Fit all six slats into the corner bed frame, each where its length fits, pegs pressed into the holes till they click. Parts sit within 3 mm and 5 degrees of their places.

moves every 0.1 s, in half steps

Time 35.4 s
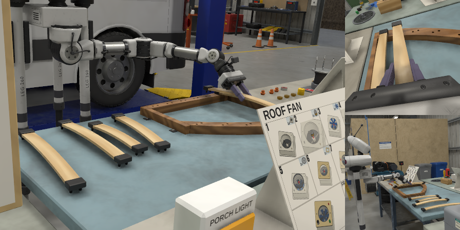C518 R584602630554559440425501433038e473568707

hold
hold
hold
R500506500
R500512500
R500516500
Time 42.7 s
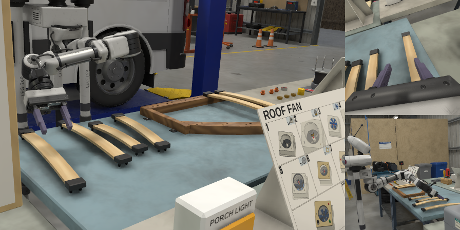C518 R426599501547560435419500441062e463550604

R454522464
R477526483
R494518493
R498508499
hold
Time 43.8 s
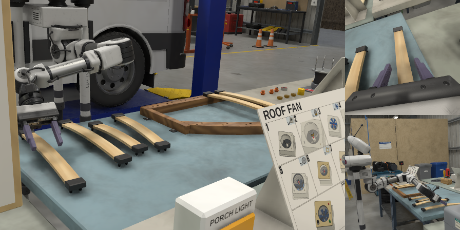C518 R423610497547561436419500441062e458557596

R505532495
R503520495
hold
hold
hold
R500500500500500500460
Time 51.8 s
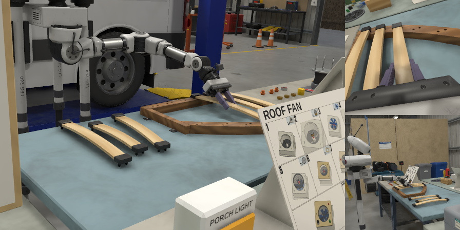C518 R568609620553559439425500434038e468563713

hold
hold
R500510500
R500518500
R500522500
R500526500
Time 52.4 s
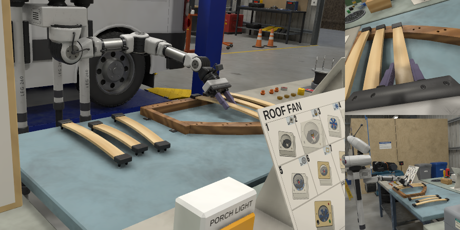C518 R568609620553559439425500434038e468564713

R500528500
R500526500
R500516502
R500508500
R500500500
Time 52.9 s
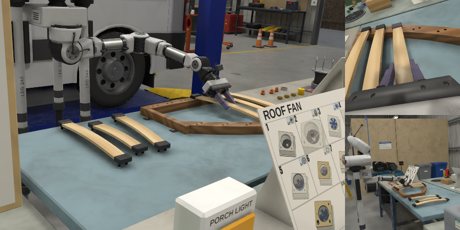C518 R568609620553559439425500434038e468564713

R500492500
R500490502500500502500
hold
hold
R500490500500500500514
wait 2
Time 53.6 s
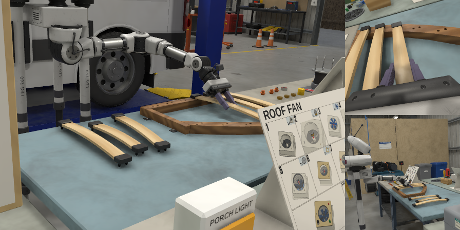C518 R568609620553560440425500434038e468563713

hold
hold
hold
hold
hold
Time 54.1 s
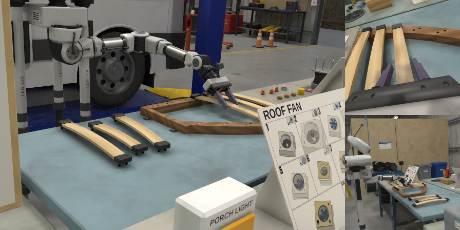C518 R568608620553560440425500434052e468562713

hold
hold
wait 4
R498476499
R490452494
R463444474
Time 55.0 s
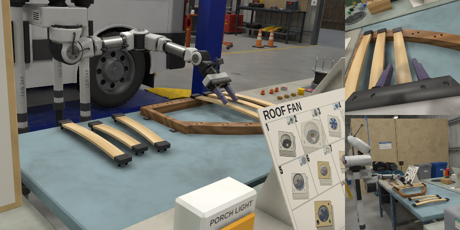C518 R566602619553560440425500434052e468560713

R435460452500500500510
R414480437
R407492434
R406500435e491448488
R407500434
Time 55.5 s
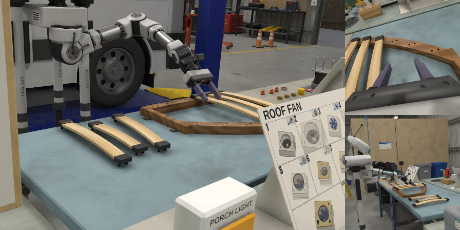C518 R547597605553560440425500434062e465543712

R407502434
R407500432
R407500432e518514481
R407500434e522514474
R407500434e525512469
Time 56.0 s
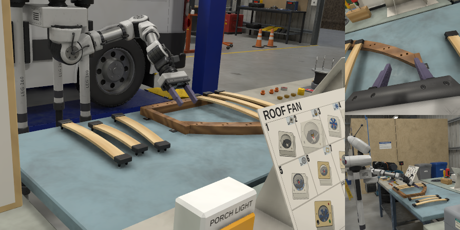C518 R523598587553560440425500434062e468544708

R407498434e529512458
R407500434e532512445
R407500434e532506438
R407500434e532500428
R407500434
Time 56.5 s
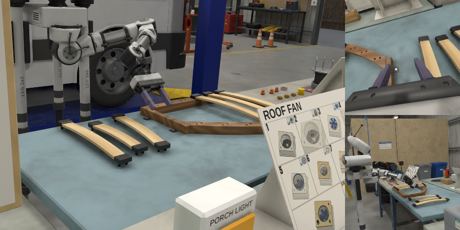C518 R497598568552560440425500434062e476546693

R407500432502500501500
R407500432e526498399
R407500434e519492394
R407500434e512492390
R407500434e504492384
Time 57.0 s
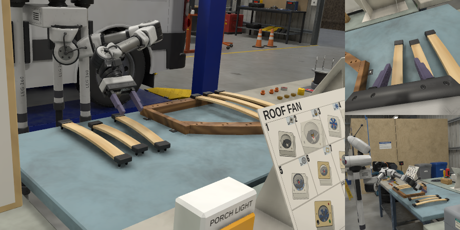C518 R473598550552561440425500434062e482546667

R407500434e497496381
R407502434e491498381
R409504434e483500383
R417508440500502500500
R428516450
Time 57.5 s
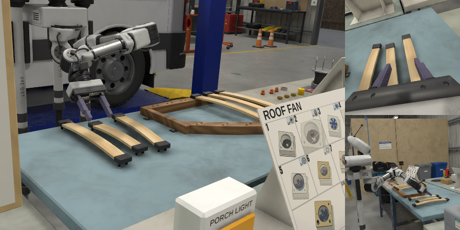C518 R450599534552561440424500435062e479545637

R455524468
R480528484
R495522497
R498510500
hold
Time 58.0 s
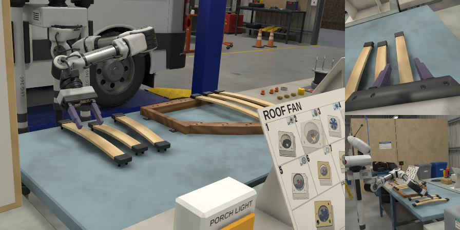C518 R446604531552561440424500435062e477549628

hold
hold
R503522497
R506542492
R506550490
R504544493e499522488
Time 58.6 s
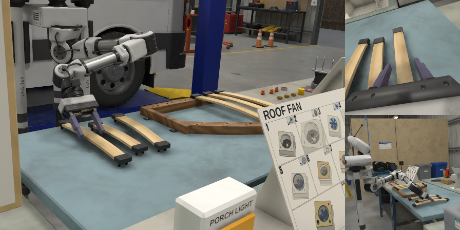C518 R447612529552561440424500435062e478553627

R505530497e501512496
R503520497e499504496
Re500504498
hold
hold
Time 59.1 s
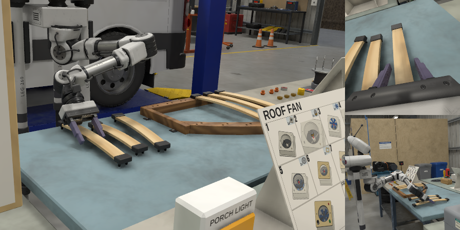C518 R447615529552561440424500435062e478555626

R500500500500500502460
R500500500500500502460
R500500500500500500460
hold
R500500500500500500460
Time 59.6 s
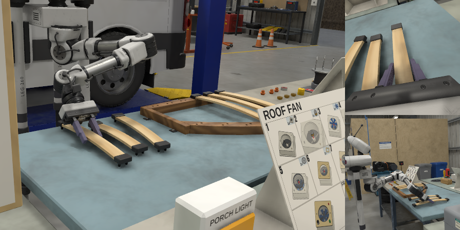C518 R447615529551562440424500435038e478555626

R500500500500500500460
R500500500500500500490
R500500500500500500490
R500500500500500500490
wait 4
R500488500
R500472502
R503452503
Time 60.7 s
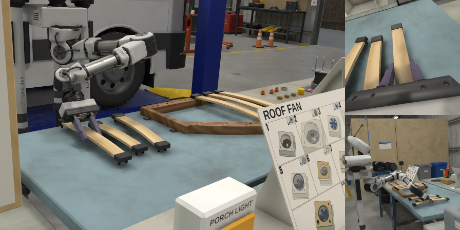C518 R447613529551562440424500435037e478553627

R505440505
R510446506
R512464507
R509482504
hold
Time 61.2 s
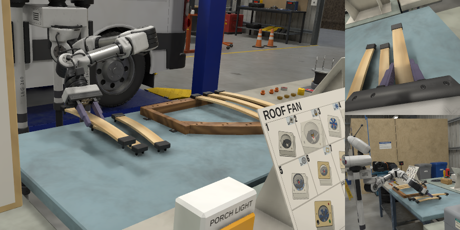C518 R449602530551562440424500435037e478548631

hold
hold
R521494518e507488529
R544488536
R569486555
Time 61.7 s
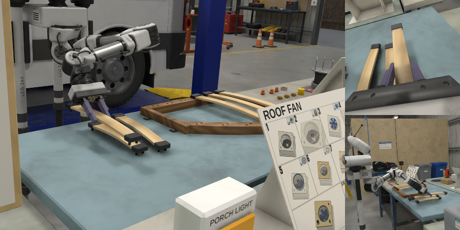C518 R455600535551562440424499435037e480546637

R584492564
R591496568e513494618
R592498570e505494620
R592498572e496496618
R592500572e490502616
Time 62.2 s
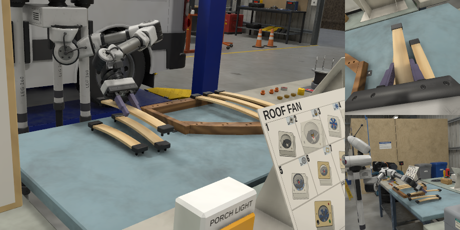C518 R478599553551561440424499435037e482545667

R592500570500498500500e486506609
R592500570e478502604
R592500570e473498597
R592500572e468498588
R592500570e466496580
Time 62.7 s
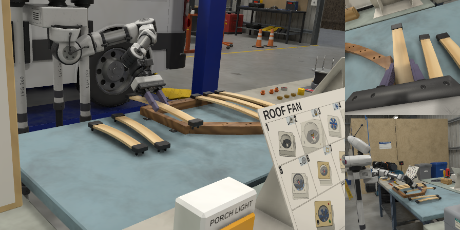C518 R502599572552561440425499434037e476546693

R592500570e466494570
R592500570e465490560
R592500572e467484549
R592500572e468480539
R593498570e476496535
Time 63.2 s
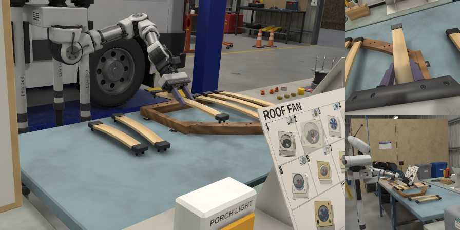C518 R526599591552561440425499434037e467542708

R592500570e483512531
R592500570e487510524
R587502567
R577504559
R559510545
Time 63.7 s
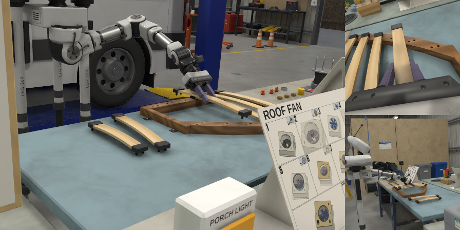C518 R547600608552561440425499434037e464545713

R539516532
R520516514
R507510504500500500500
R500506500
hold
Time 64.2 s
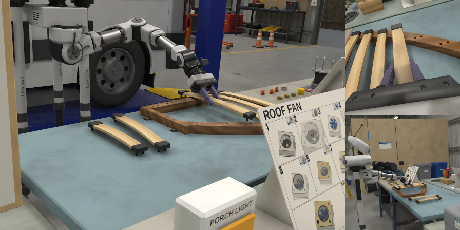C518 R551603611552561440425499434037e465549714

hold
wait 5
R500504498
R501510498
R502514500
R500514502
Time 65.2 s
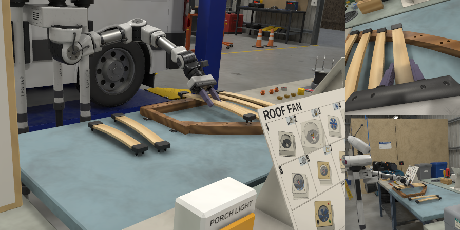C518 R551605610552561440425499434037e465549714

R500514502
R500516500
R500518500
R500518500
R500510500
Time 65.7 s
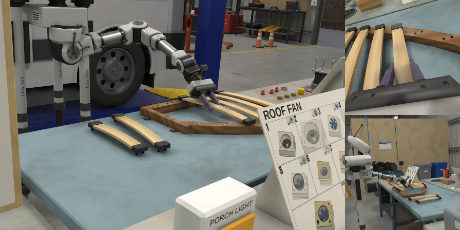C518 R551609611552561440425499434037e466552714

R500504500
hold
hold
R500510500
R500516500
R500520500
